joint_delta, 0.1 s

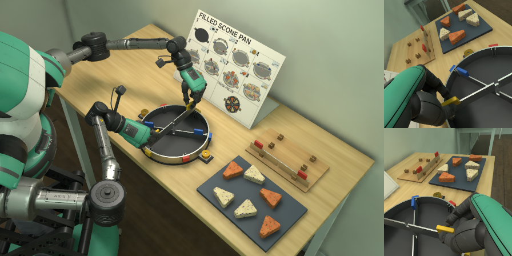R joints 91 7 -93 116 30 -105 157, 437 132 958, 44 51 -74, 76 -65 0, 0, tips 16 38 124, 17 56 125, 7 45 63, -10 43 56, -22 42 51. L joints 66 61 -45 91 95 -73 -16, 556 273 957, -11 -14 -98, -77 64 0, 0, tips 15 -38 124, 16 -56 125, 7 -46 63, -10 -43 56, -22 -42 51. Torso joints 219. Base. Camera 551 -776 2002, 1 67 -75, 100 0 1

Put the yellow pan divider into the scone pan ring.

R498501502497503503497500t502514495i502485494m500500500r500500500l500500500 L502496497500496497498501t502486495i503514494m500501501r500501500l500500500 B500500500
